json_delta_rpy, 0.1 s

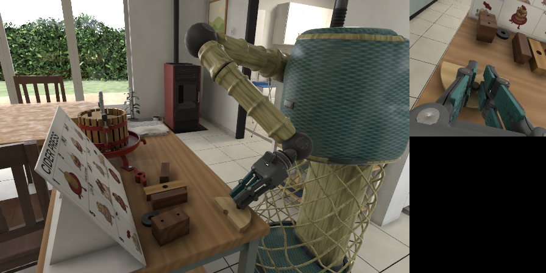R 518 286 851, 81 15 -56, 18 -98 0, 14. Camera 784 795 1239, -27 -90 -35, -96 27 4

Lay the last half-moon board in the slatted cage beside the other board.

{"arm": {"position": {"x": 2.6, "y": -2.5, "z": 12.5}, "grip": 0.00}}
